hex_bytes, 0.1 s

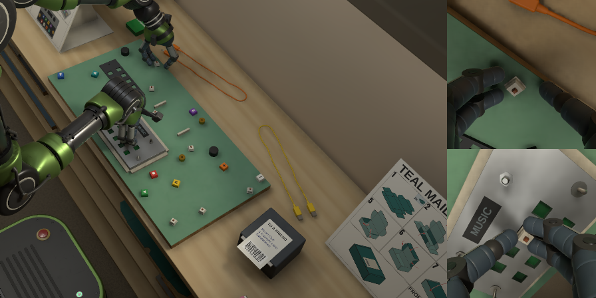R -129 1162 883, -2 100 -2, -24 -3 -97, 6, tips 0 -12 145, 12 10 147, -12 12 146. L -77 1178 1185, 0 100 0, 93 0 -37, 33, tips 0 26 146, 12 -24 147, -12 -24 147. Base. Camera 1215, 8 80 59, 99 -10 0

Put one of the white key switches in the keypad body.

800800800800800800F5C8007EC80680081F80980081A80C7F97FE800800800800D2B800800800800800800800800800800800800
